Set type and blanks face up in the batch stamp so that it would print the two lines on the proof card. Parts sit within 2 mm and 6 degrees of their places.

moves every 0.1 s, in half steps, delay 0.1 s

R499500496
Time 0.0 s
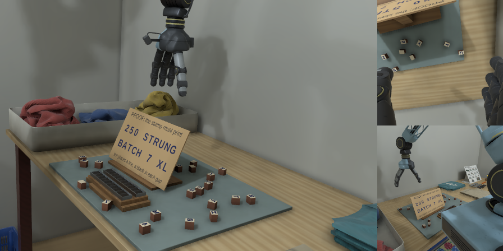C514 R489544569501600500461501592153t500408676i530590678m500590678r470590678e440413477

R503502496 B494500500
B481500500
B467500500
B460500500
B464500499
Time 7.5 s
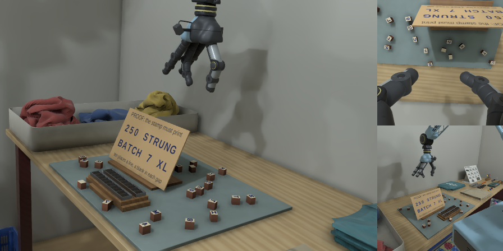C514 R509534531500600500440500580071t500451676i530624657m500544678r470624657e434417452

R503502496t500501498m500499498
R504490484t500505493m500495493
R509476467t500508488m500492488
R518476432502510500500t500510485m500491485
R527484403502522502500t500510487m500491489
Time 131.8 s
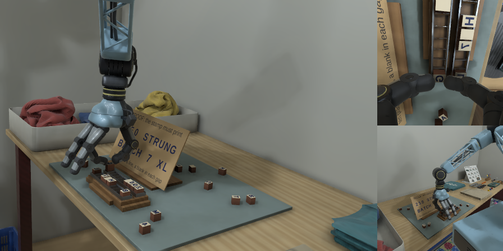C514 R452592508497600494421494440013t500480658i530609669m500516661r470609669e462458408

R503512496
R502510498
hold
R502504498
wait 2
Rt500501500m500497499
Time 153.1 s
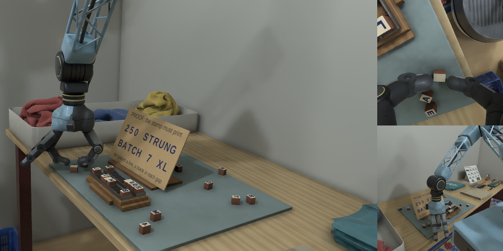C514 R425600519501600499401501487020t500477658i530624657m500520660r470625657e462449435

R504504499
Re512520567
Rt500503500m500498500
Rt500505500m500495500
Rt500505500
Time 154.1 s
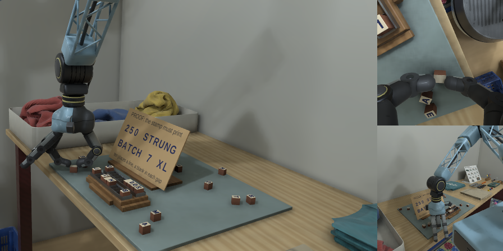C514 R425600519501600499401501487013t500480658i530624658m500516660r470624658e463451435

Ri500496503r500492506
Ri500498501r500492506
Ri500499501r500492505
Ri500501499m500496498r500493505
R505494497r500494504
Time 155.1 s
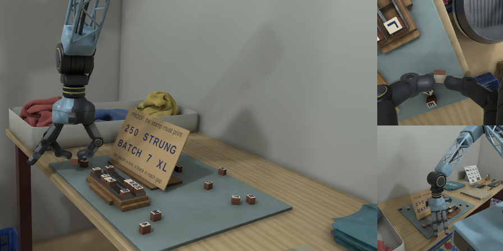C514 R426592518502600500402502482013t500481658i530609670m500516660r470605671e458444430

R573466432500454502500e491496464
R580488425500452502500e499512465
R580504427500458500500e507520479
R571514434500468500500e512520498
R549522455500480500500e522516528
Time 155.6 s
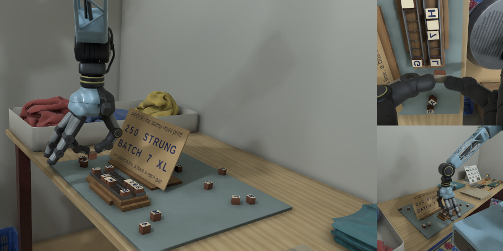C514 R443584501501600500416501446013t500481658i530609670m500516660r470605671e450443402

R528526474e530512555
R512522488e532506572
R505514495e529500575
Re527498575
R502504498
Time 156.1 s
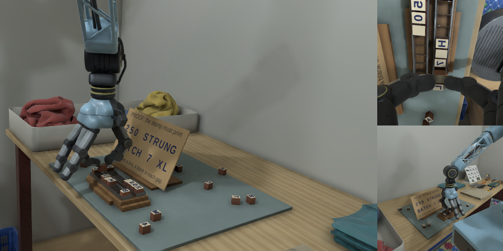C514 R450589495501600500421501439013t500481658i530609670m500516660r470605671e451447396

hold
hold
hold
R504504499
R504506499
R502508498
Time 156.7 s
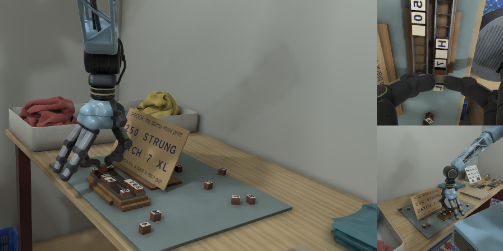C514 R450589495502600500421501439013t500481658i530609670m500516660r470605671e451447397

R503510496
R503512496
R503514496
R502512498
hold
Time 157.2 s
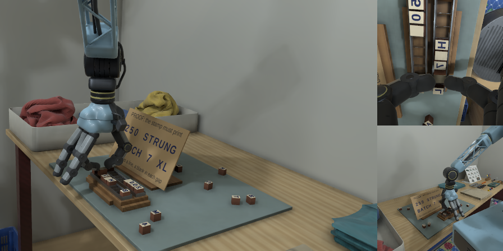C514 R450592495502600500421501439013t500481658i530609670m500516660r470605671e453449397

hold
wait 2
R505504497
hold
R503508496
R502510498
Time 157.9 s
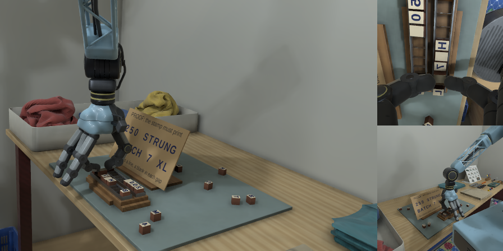C514 R450592495502600500421501439013t500481658i530609670m500516660r470605671e453449398

R502512498
R503512496
R503512496
R504510499
hold
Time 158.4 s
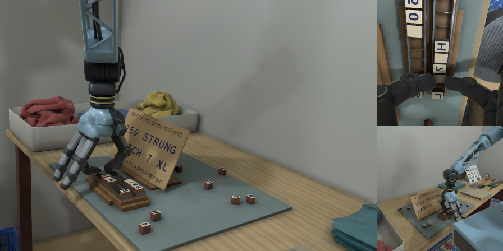C514 R450594495502600500421501439013t500481658i530609670m500516660r470605671e454450399

hold
Rt500502499i500504497
R503500496t500501499i500502499m500498499
R503496496t500499500i500501500m500501500
R504492501500502500500
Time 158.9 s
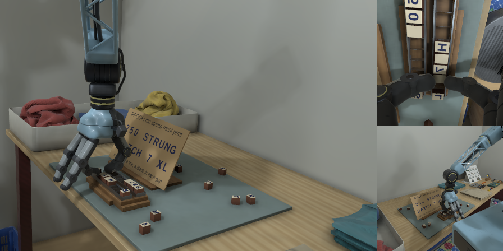C514 R450595495502600500421501439013t500480658i530609669m500516660r470605671e454451399

R514480512500512500500e518488569
R524464526500528502500i500506496m500502500r500508495e515482577
R534440544500550502500i500507495m500501500r500514491e508464592
R539422561500570502500r500515489e504448610
R540420573500584500500i500510492r500511491e500444623
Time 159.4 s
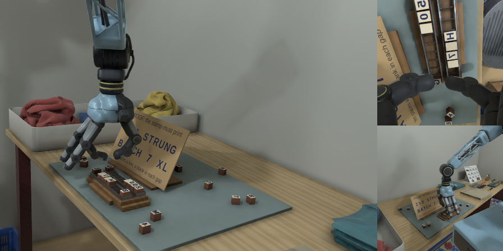C514 R454586500502600500410501457015t500480658i530612668m500518660r470612667e452446401

R535426574500590500500i500509492r500507494e497446631
R534434572500590502500i500508493r500505496e496450633
R534438572502590500500e494454635
R534446570502590500500e492460634
R534452568500590500500i500505496e492466636
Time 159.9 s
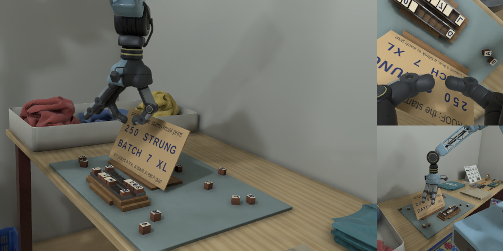C514 R464565522502600499411502545015t500480658i530621660m500518660r470625657e447433417

R536456568500590500500e491474638
R538462570502590500500i500502498e494482637
R538468570502590500500e496490637
R540476573500590500500e497500639
R541490575500590500500e503512644
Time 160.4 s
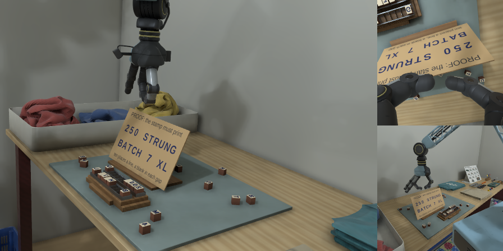C514 R473553542501600499475501597015t500480658i530624657m500518660r470624657e444426437

R541508575502590500500e507524645
R540534569502590500500e511536645
R537556562502590500500e513546644
R530576553500588498500e511552639
R524590542500588498500
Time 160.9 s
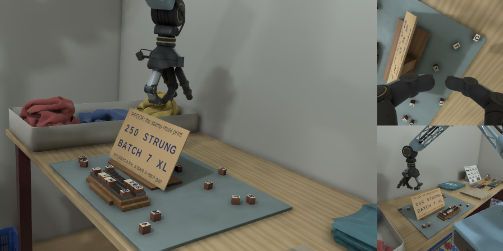C514 R483560561499600499556501583015t500480658i530624657m500518660r470624657e446430460

R517602537502586498500
R511612532502584498500
R500606526502572498500
R493588519500554498500e492556608
R488562512500534498500
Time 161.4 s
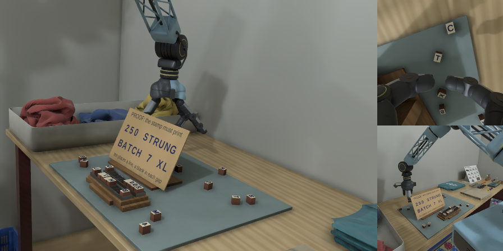C514 R486586571499600500597501522015t500480658i530624657m500518660r470624657e449442481

R491542507502520498500
R493520503502510498500
hold
R501504496
hold
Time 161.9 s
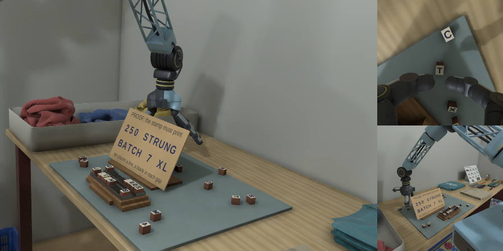C514 R484593573500600500600500508015t500480658i530624657m500518660r470624657e449446487

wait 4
R501502496
hold
hold
R502502498
R502506498
R502518500500498502500
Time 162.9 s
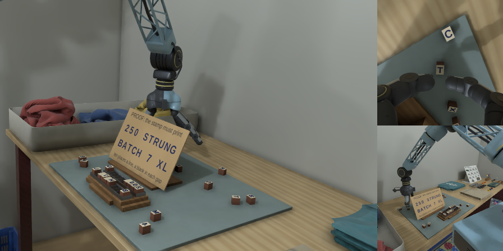C514 R484593573500600500600500509015t500480658i530624657m500518660r470624657e449446487

R502528500
R502530500
R502524498
R503518496
R503514496
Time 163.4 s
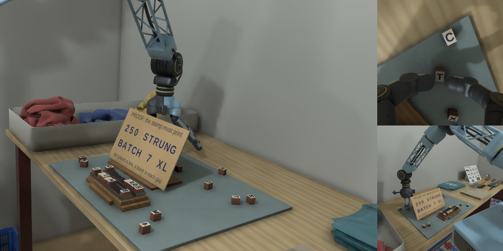C514 R484598574500600500600500510015t500480658i530624657m500518660r470624657e451450489

hold
hold
R503504496t500502500m500498500
Rt500505500m500495500
Rm500495500
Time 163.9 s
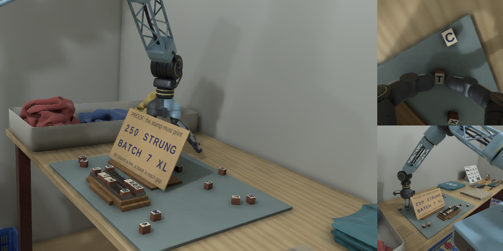C514 R484600574500600500600500510015t500480658i530624657m500518660r470624657e451450489

Rt500505500m500495500
Rt500499500m500499500
Rt500501498i500498501m500497498r500498502
Rt500502498i500493506m500495497r500493506
Ri500493506
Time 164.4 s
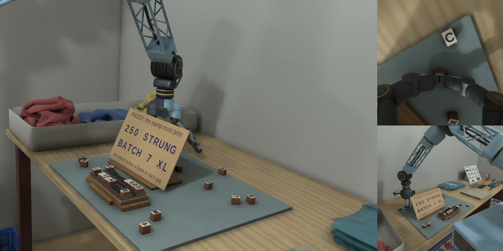C514 R484600573500600500600500510008t500483658i530623658m500514660r470624658e451450489

Rt500503498i500492506m500495498r500492506
Ri500492506r500492506
Ri500492506r500492506
Ri500492505r500492505
R500496498i500492505r500494504
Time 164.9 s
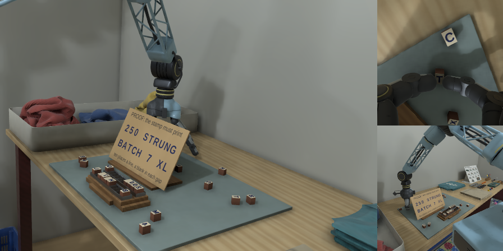C514 R484600573500600500600500510008t500483658i530611668m500513660r470611668e451450489

R503488496r500495503
R505468491i500494503r500495503
R511450481500502500500
R510422463500508500500e470464512
R506402444500516502500e460444494
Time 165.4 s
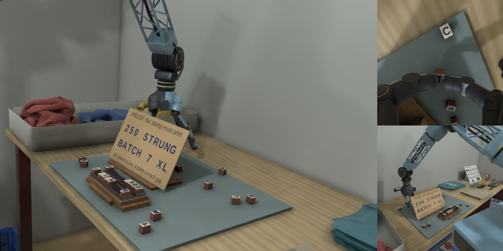C514 R485591571500600500600500508008t500483658i530601673m500514660r470604672e449446486

R503392428500524502500i500499501r500498501e449432486
R498394419500528502500e442428485
R493402410500532502500e436430484
R489410401500534502500e430432483
R482426392500538502500e428436483
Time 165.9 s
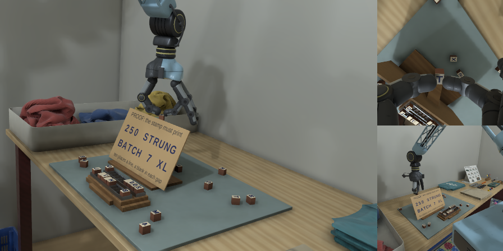C514 R483564551501600500599499484008t500483658i530600674m500513660r470602673e437424469

R477442383500540502500r500498500e427442485
R472472374499540504500e435452490
R469500372499540504500e444464498
R468530374497538504500e459476506
R470552378498538502500e476488515
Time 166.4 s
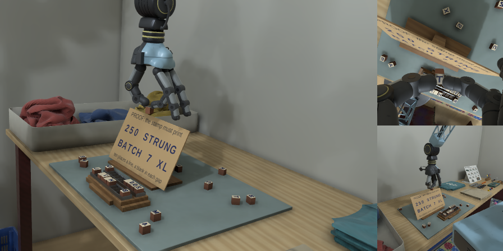C514 R475554520501600501586500450008t500483658i530600674m500514660r470600673e419407453

R473568385500536502500
R474576391500534502500
R475584397500530502500
R476586403500526500500
R480580416498518500500
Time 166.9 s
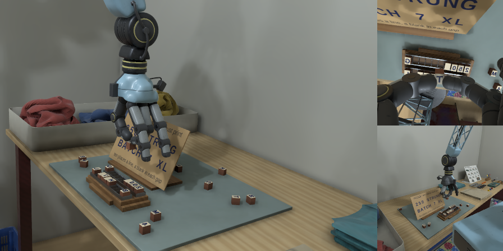C514 R468574491500600501567501425008t500483658i530600674m500514660r470600673e420407446

R482568431498510500500
R489550452
R493534469
R498518484
R501512494
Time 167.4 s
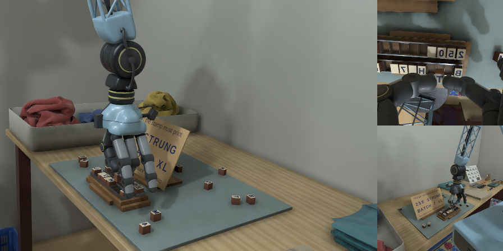C514 R464587477501600501561500421008t500483658i530600674m500514660r470600673e429413444

R502508498
R502506498
hold
hold
R502504498498500500500
R500506498496500497500
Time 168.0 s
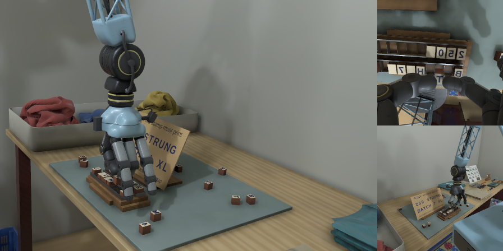C514 R464588477501600500561500421008t500483658i530600674m500514660r470600673e430414445

R500508498494500497500
R501510496
R503512496
R503514496
R504512499
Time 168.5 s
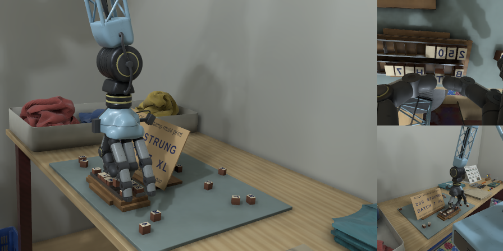C514 R463590477503600497561496421008t500483658i530600674m500514660r470600673e430414450

hold
hold
hold
hold
R501504496
R501506496
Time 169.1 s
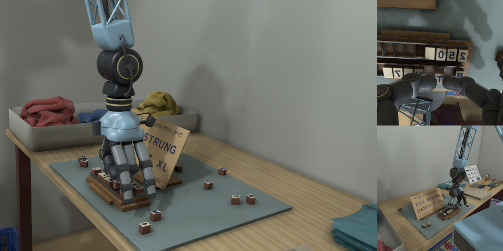C514 R463591477503600497561496421008t500483658i530600674m500514660r470600673e431415451

R502508498
R504510499
R502510498
R502510498
R502510498
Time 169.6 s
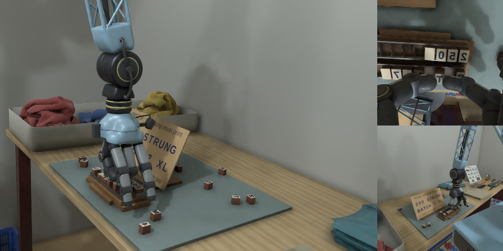C514 R463593477503600497561496421008t500483658i530600674m500514660r470600673e432416451

R503510496
hold
hold
hold
Rt500502499m500497498
R502500498t500501500m500499500
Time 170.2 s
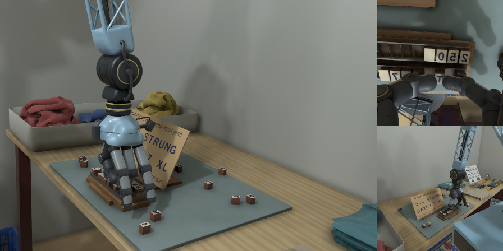C514 R463594477503600497561496421008t500483658i530600674m500514660r470600673e433417452

R502496498t500499500m500501500
R504492501
R508482513e461480561
R513466532t500497500i500511493m500504500r500511494e452474562
R516446557t500494500i500516490m500506500r500518489e440466566
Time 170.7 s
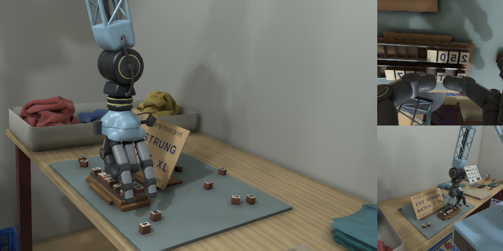C514 R464590479503600497561496421009t500482658i530600674m500514661r470600673e431415451

R519430578t500496500i500516489r500518489
R517428591t500497500i500514490r500514490
R515430599i500510492r500508493
R514436605r500505496
R514440607i500503497
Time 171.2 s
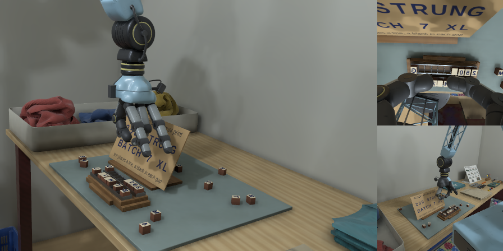C514 R468572503503600497561496421020t500478658i530622659m500520661r470622659e419408456

R516448608r500502499e477502575
R520454610500502500500e490512579
R523466615
R525478619498500500500r500501499
R524496621498500500500
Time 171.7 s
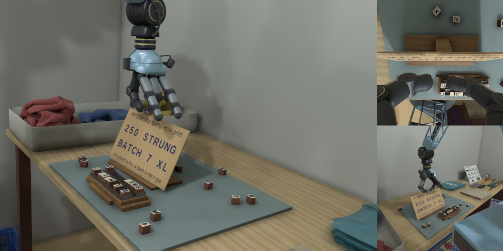C514 R472559533503600496560495420020t500477658i530624657m500520661r470623658e416408467

R525514619498502498500
R521536614
R520554610498500498500e532584626
R521570602
R520580596500500498500
